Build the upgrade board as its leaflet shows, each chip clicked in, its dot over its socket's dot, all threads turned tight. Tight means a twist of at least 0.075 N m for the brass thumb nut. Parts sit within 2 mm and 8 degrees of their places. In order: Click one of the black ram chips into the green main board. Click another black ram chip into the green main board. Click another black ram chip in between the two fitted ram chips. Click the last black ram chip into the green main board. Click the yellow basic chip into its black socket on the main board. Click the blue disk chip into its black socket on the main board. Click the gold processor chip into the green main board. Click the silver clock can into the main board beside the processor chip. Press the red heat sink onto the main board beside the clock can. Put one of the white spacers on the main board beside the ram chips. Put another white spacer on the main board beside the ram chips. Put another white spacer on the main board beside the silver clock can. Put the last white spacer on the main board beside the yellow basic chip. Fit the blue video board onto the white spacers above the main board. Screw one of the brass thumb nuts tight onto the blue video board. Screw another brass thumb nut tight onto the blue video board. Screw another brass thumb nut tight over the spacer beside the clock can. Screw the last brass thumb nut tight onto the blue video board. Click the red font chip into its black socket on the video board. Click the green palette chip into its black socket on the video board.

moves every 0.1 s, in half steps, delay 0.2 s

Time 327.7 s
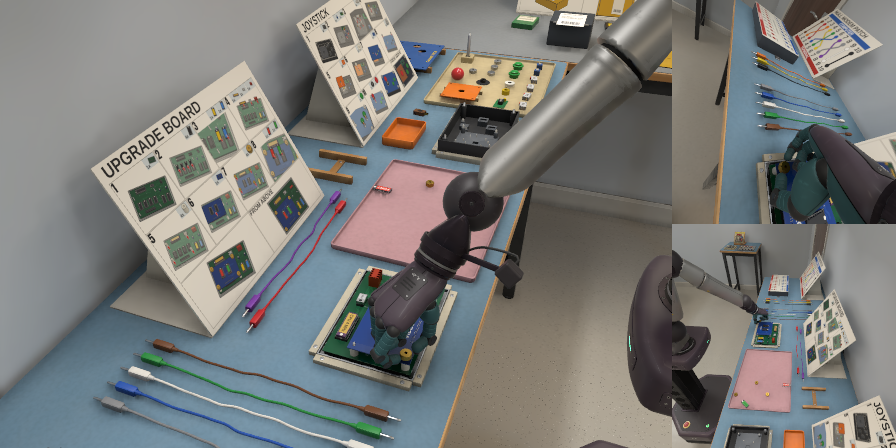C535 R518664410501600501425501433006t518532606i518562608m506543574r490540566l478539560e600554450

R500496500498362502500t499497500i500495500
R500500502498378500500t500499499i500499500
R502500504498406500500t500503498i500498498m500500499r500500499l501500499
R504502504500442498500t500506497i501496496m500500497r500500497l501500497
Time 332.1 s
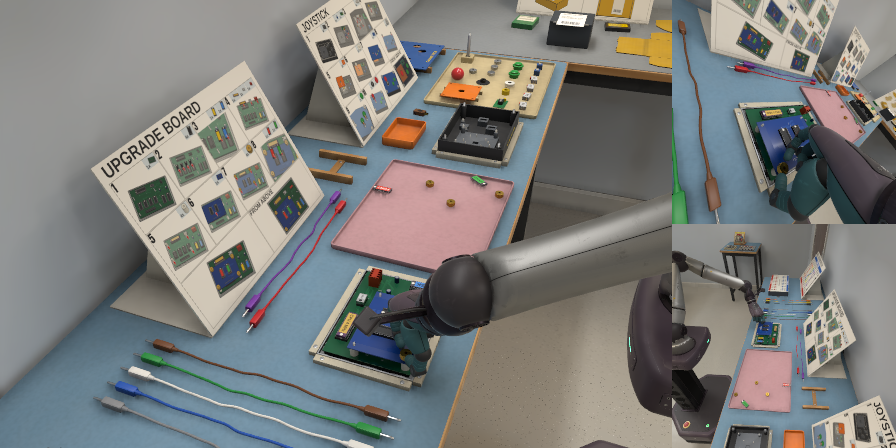C535 R519664411501600500446501584012t518528606i518565608m506545564r490542557l478541552e612567379

R500500498500388502500m500500506r500499503l501497504
R500498498498402502500m500499505r500500502l501499503
R500496500498420502500m500499504r500500502l501499503e482460623
R500494502498436502500r500500502
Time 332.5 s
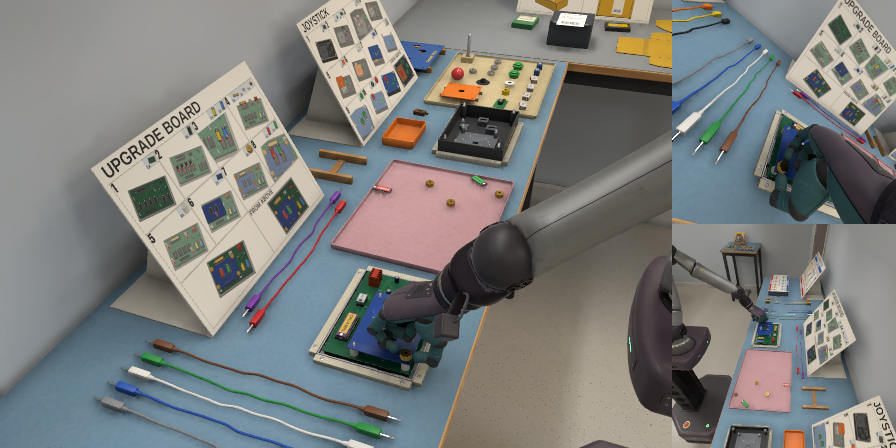C535 R519664411502600500408501539012t517528606i518565608m506544571r490541562l478539556e612554401

R500494500500450502500r500500502l500500502
R500496500500454502500r500500502
R500496500500456502500r500500502
R500498502498456502500e481496589
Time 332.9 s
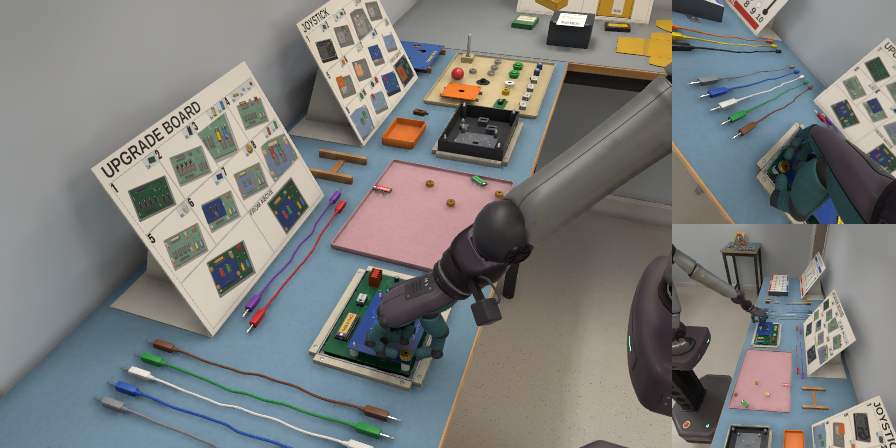C535 R519664410501600500400501503011t517528607i518566608m506543574r490541565l479539559e609551417

R502496502498456500500
R502498500498454500500
R500496500500450500500
R500496500498448502500e477512586
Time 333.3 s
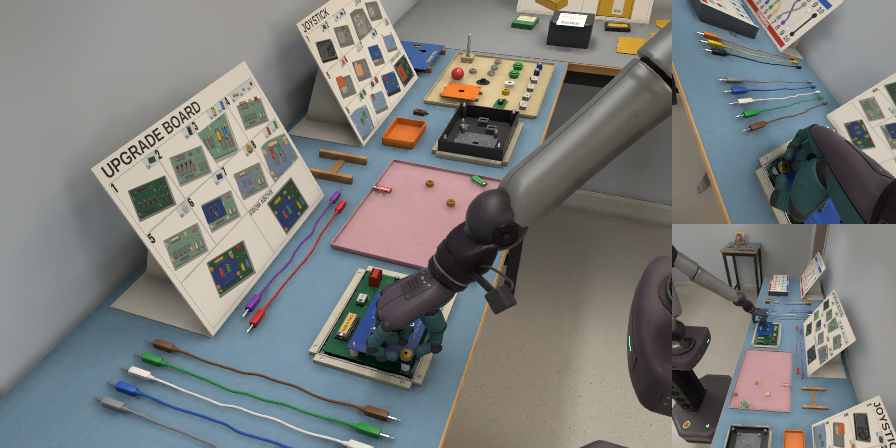C535 R519664410501600500403501476011t517528607i518566608m506543574r490541566l479539560e606550431

R500496500498446502500
R502496500498446502500
R500498500498430500500t500505500i500495500
R500498498498402500500
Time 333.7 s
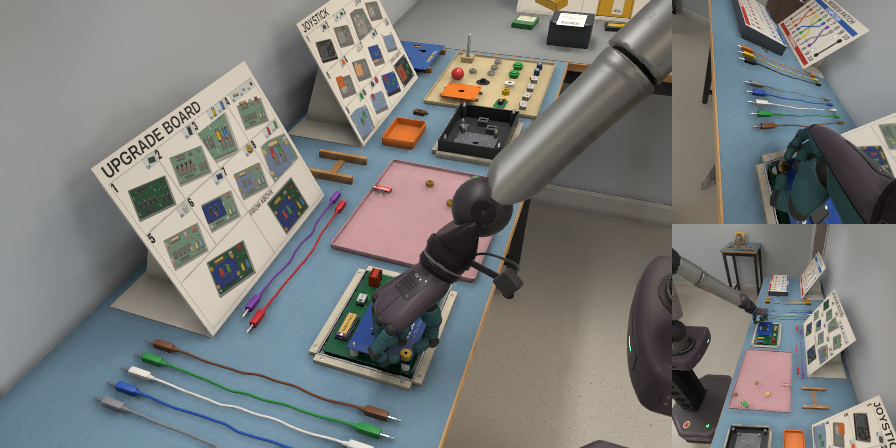C535 R518664410500600500414501449011t517528607i518566608m506543574r490541566l479539560e603552445

R500498498498376500500i500494500
R500496500498360502500t501500500i501494500
R500496502498364502500t500497500i501494500
R500498502498382500500i501494499e418570537
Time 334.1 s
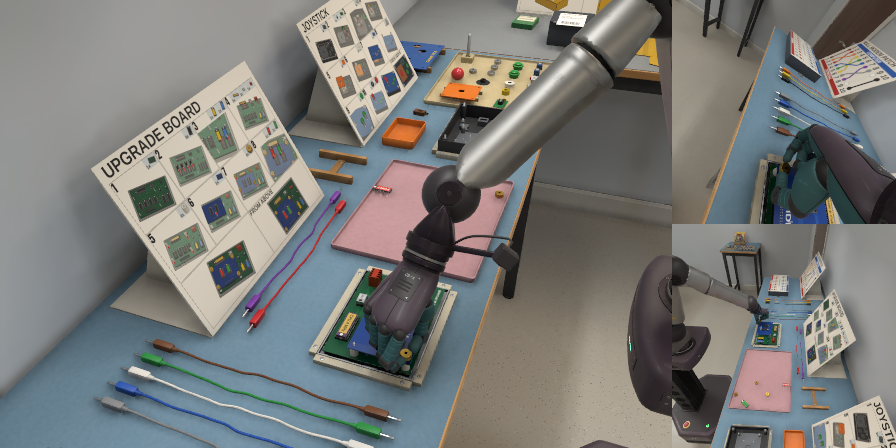C535 R518664409500600500458500409005t518531607i518560608m506543574r490541566l479539560e594561461

Rt499502498i500498498
R504502504502488498500t500506497i501496496m500500498r500500498l500501498
R504500504502550500500t500508497i501494495m500500497r500500497l501500497
R504500504502598500500t501506498l501501497
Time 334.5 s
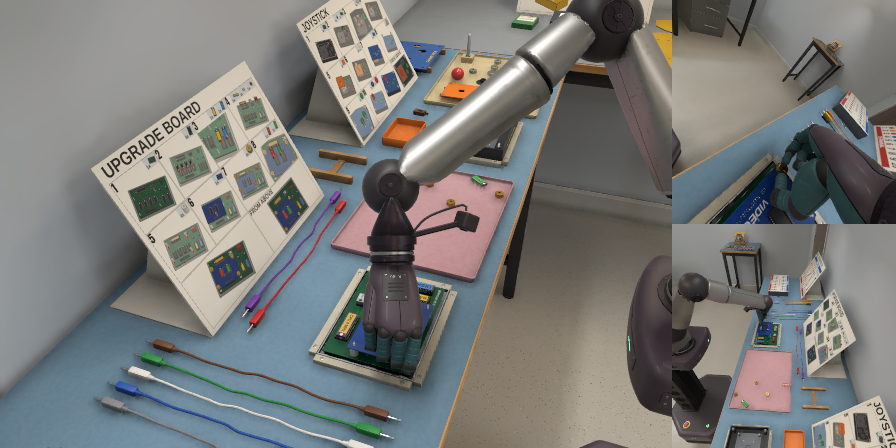C535 R518664409500600499506499400005t517531606i518558609m506543574r490541566l479539560e584569465

R504500504500628500500t501506498i501492496m500500497r500500497l501501497
R506500506500644500500m500500497r500500497
R506500506500634500500m500500497l500500498
R506500504500608500500m500500497r500500497l500500498
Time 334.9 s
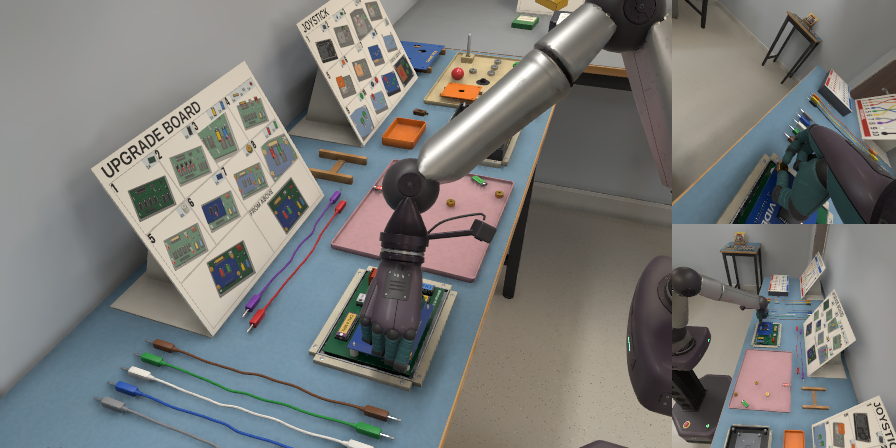C535 R518664410500600500457500410003t517533606i518558608m506544570r490541562l479540556e596559458

R506500504500580502500
R506502502500562502500m500500497r500500497l500501498
R506502502502556502500
R506502502502554500500m500500497r500501498l500501498e523486414
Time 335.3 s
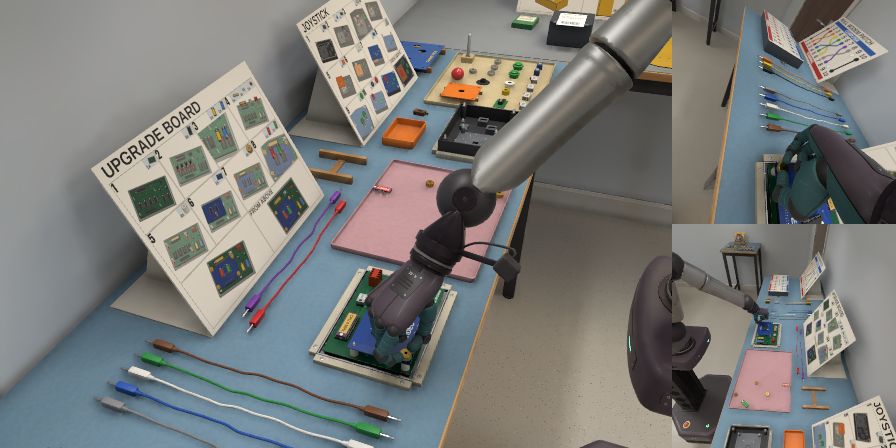C535 R518664410501600500414500449003t517533606i518559608m506544567r490541559l479540554e603552444

R506500502500552500500
R506502500500548500500
R506502500500546502500m500501499r499501499l500501499
R506502500500546502500
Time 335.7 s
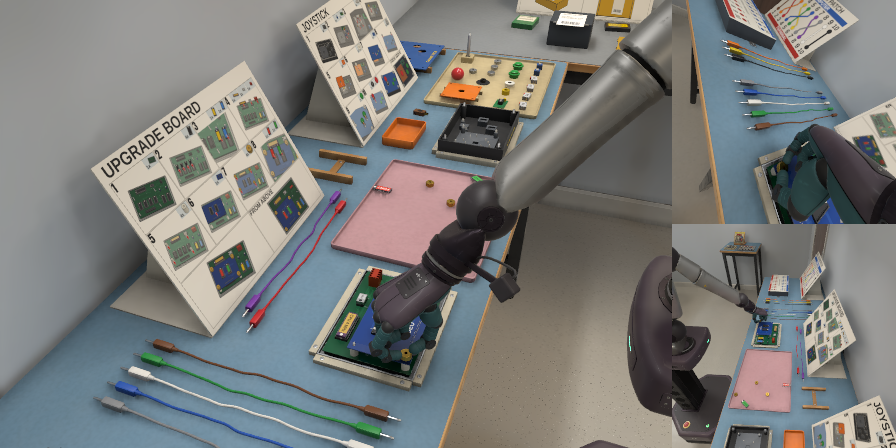C535 R518664411501600500402501479003t518533606i518559608m506544564r491541557l478541551e607550430

R506500500500546500500e520506409
R506500500500544500500
R506500500500546500500e519514413
R506502500502560500500e522522394
